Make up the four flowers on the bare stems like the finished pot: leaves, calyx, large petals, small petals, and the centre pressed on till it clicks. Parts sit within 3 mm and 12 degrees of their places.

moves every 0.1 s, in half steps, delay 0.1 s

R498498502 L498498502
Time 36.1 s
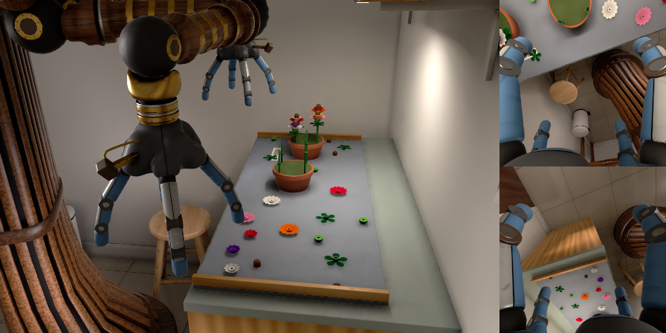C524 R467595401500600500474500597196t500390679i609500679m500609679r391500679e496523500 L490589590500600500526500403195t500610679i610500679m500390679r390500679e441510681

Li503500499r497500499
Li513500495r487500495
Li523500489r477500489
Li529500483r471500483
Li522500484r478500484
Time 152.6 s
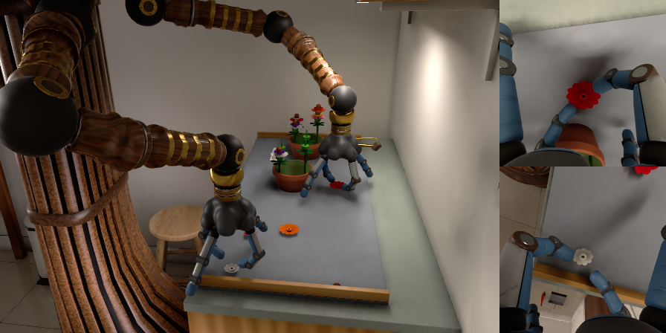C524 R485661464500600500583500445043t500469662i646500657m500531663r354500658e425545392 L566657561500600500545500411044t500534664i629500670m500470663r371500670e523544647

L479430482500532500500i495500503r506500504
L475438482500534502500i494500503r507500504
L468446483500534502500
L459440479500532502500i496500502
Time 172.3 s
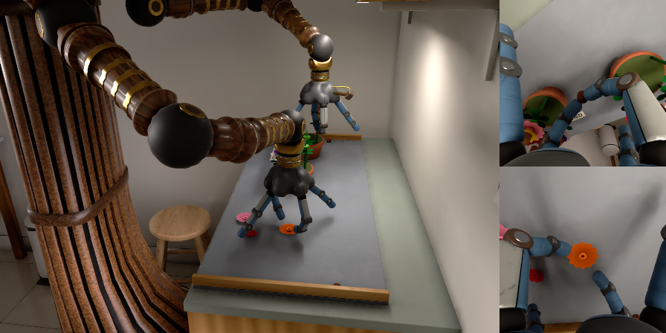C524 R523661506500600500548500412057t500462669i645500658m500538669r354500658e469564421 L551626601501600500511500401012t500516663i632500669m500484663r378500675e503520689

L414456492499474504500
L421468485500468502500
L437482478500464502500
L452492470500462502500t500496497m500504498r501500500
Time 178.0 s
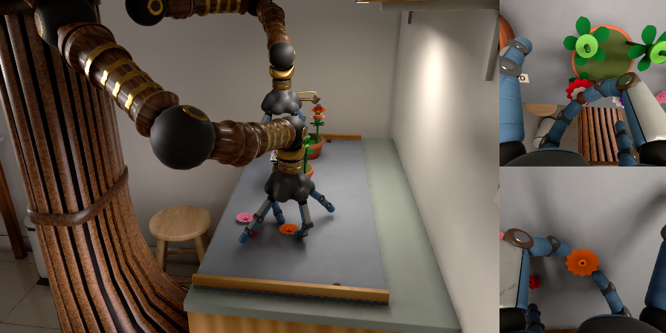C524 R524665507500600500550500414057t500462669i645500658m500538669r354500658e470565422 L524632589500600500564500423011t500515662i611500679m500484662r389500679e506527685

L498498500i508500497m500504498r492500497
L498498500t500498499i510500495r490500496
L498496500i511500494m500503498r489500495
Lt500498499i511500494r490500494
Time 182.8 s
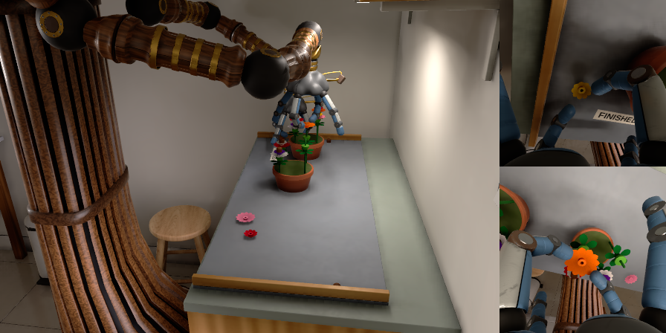C524 R544618586500600500439500420045t500466664i621500674m500530663r378500674e507554489 L540661674502599488581491443043t500531662i646500657m500468663r357500660e455542722

R497506493
R497508493
R496508497
R496506497
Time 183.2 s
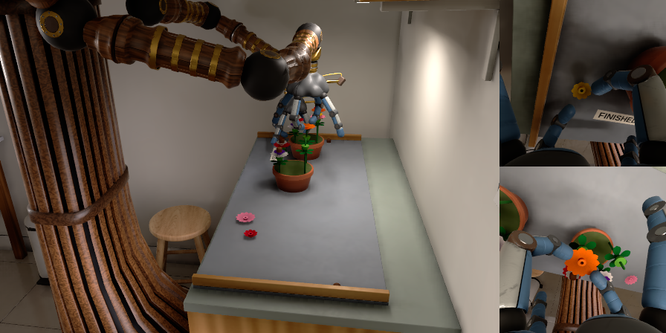C524 R544619585500600500439500420045t500466664i621500674m500530663r378500674e506555488 L540661674502599488581491443043t500531662i646500657m500468663r357500660e455542722

R498506498
R498510498
R496514499
R496516497t500504497m500496498r501500500
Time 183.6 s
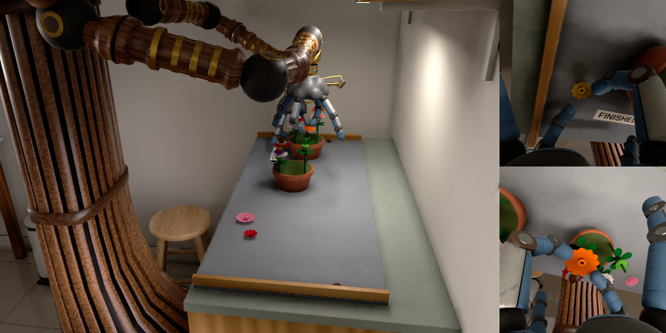C524 R544621585500600500439500420045t500466664i621500674m500530663r378500674e506556488 L540661674502599488581491443043t500531662i646500657m500468663r357500660e455542722

R498514498
R498512498
R496510499
hold
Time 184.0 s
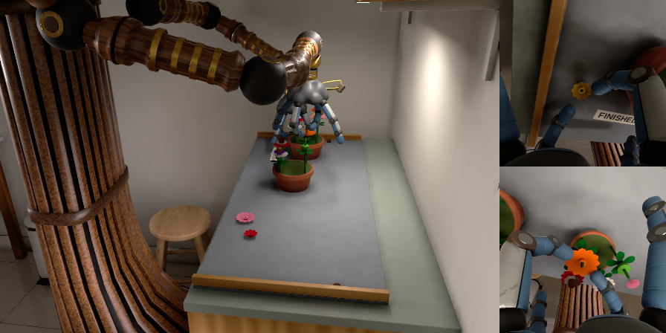C524 R544625585500600499439500420045t500467663i621500674m500531664r379500675e506558488 L540661674502599488581491443043t500531662i646500657m500468663r357500660e455542722

R498500498
hold
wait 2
Rt500502499m500496498
R496500497500498500500t500501500m500499500
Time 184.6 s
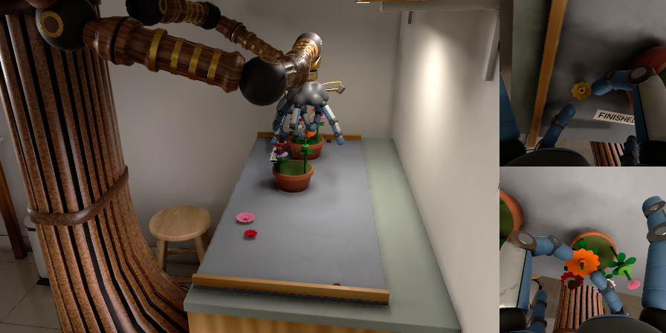C524 R544625585500600500439500420045t500467663i621500674m500531664r379500675e506558488 L540661674502599488581491443043t500531662i646500657m500468663r357500660e455542722

Rt500500501m500501500
R496498497500502500500t500499501m500502500
R498486498t500498503m500503500
R496472497t500496505m500503500
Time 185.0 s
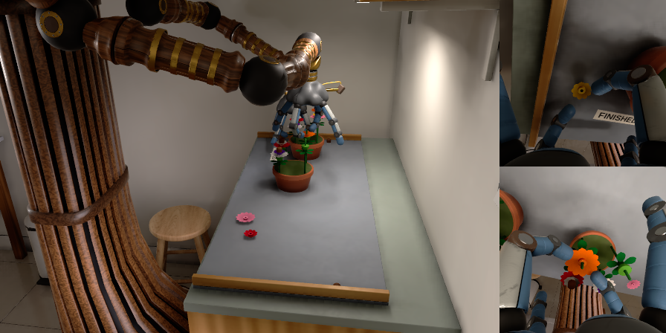C524 R544625585500600499439499421047t500466664i621500675m500532664r379500675e506557488 L540661674502599488581491443043t500531662i646500657m500468663r357500660e455542722

R484458485t500496506i509500495m500506506r491500495e502492490
R471454469t500498503i516500490r485500491
R452470448t500501499i516500489m500503504r484500490
R438490429500502500500t500501498i514500489r486500490
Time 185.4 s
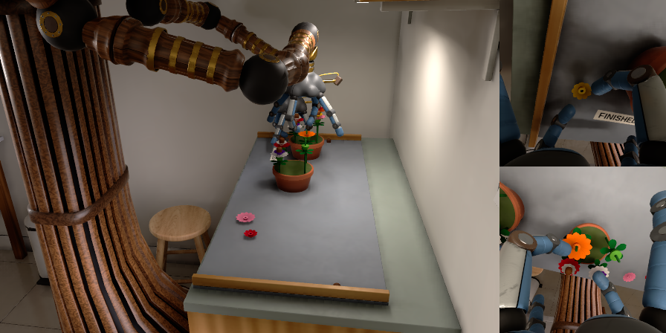C524 R539617581500600500439500421057t500462669i633500668m500538669r369500668e506556484 L540661674502599488581491443043t500531662i646500657m500468663r357500660e455542722

R433512422500506500500i510500492r489500492
R435530423500510502500t500499500i507500495r493500494
R439544425500514502500t500498501r496500497e460548431
R445550426500516502500t500499501i501500499r498500498
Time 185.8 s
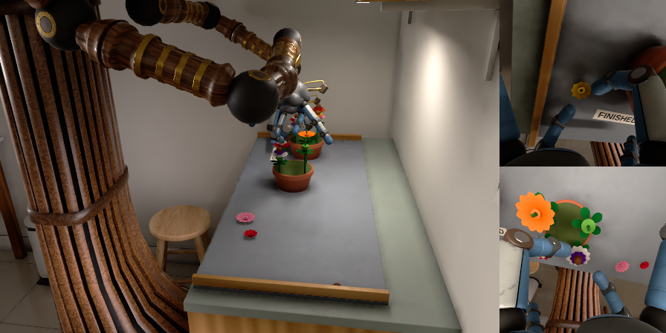C524 R525621564501600500435501424056t500463668i646500658m500539669r356500659e500561466 L540661674502599488581491443043t500531662i646500657m500468663r357500660e455542722

R447554427500516502500
R447552425498516502500
R447550425498516502500
R445550424500514502500e437538435
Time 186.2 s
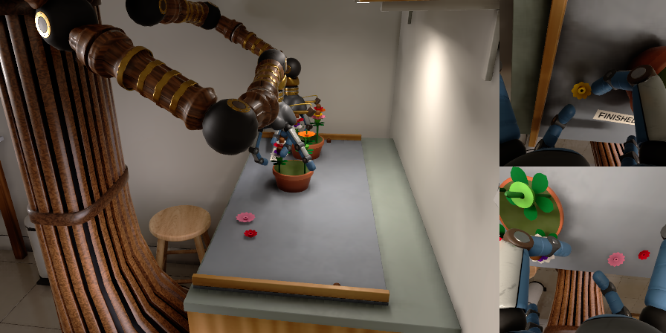C524 R513634546501600500425501434057t500462669i646500658m500539669r354500658e485573446 L540661674502599488581491443043t500531662i646500657m500468663r357500660e455542722

R445554428500510502500e433538439
R446556431498508502500
R447560437
R448564443500502500500
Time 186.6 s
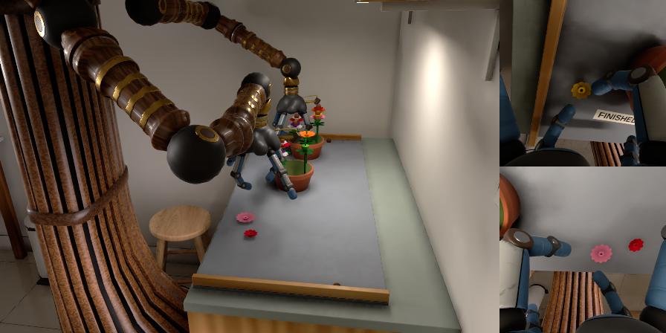C524 R502645533500600500421500439057t500462669i646500658m500539669r354500657e473578435 L540661674502599488581491443043t500531662i646500657m500468663r357500660e455542722

R455562454
R465556466
R479542480e475514490
R491526491e488512500
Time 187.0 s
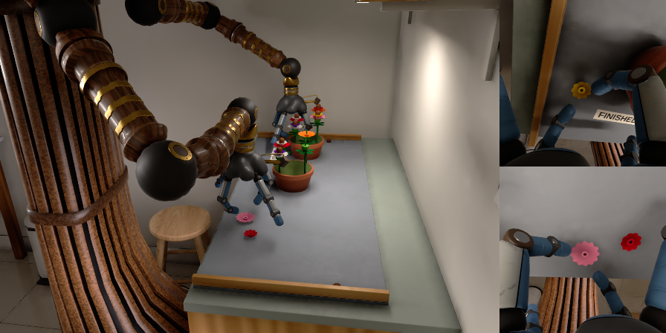C524 R493658524500600500420500439057t500462669i646500658m500539669r354500657e461582426 L540661674502599488581491443043t500531662i646500657m500468663r357500660e455542722

R496512497
R498504498500498500500
hold
R498498498
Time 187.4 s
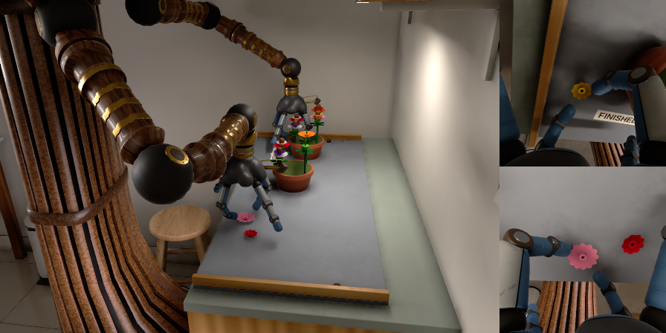C524 R493661524500600500421500439057t500462669i646500658m500539669r354500657e459584425 L540661674502599488581491443043t500531662i646500657m500468663r357500660e455542722

hold
hold
R496498497
hold
hold
R498500498
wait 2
R498506498500498500500
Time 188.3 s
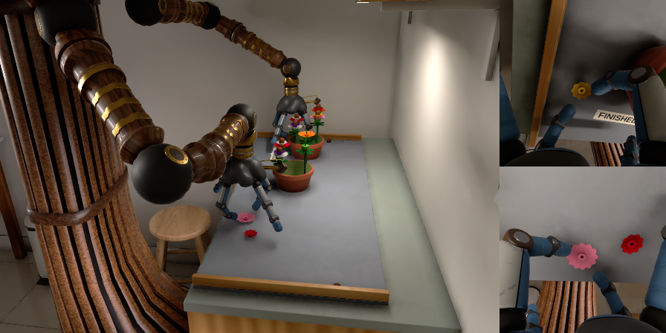C524 R493661523500600500421500439057t500462669i646500658m500539669r354500657e459584425 L540661674502599488581491443043t500531662i646500657m500468663r357500660e455542722

R500514498500496500500
R500516500
R498514500
R496510499
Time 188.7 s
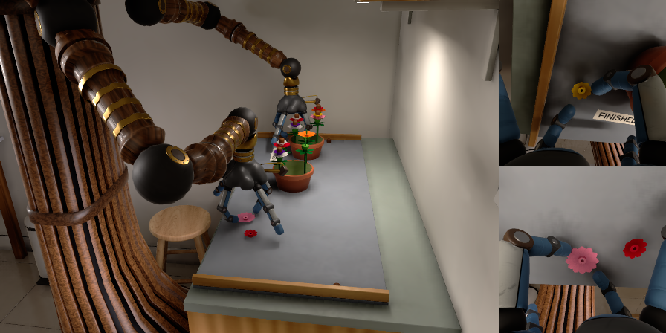C524 R493664524500600500422500437057t500462669i646500658m500539669r354500657e459584426 L540661674502599488581491443043t500531662i646500657m500468663r357500660e455542722

R498506498
R498502498
hold
hold
R498500500t500502498m500497496
